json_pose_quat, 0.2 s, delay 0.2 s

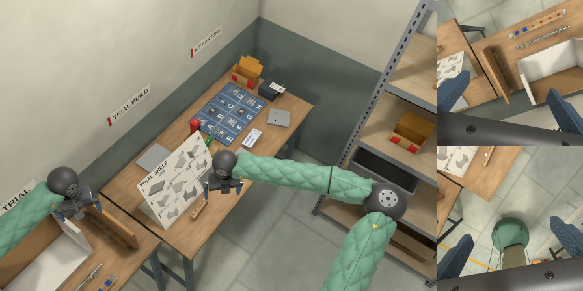R 712 -251 1316, 0 0 -100, -11 -99 0, 110. L 734 243 1396, 0 0 -100, 0 100 0, 110. Base. Camera 54 20 2596, 55 -21 -81, -30 -95 4
{"right": {"position": [0.712, -0.251, 1.316], "rotation": [0.001, -0.998, 0.057, 0.002], "gripper": 0.110}, "left": {"position": [0.734, 0.243, 1.396], "rotation": [0.001, 0.000, -1.000, 0.000], "gripper": 0.110}, "base": [0.000, 0.000, 0.000]}

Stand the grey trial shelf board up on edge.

{"right": {"position": [0.713, -0.252, 1.316]}, "left": {"position": [0.734, 0.242, 1.396], "rotation": [0.000, 0.000, -1.000, 0.000]}, "base": [0.059, -0.087, 0.078]}
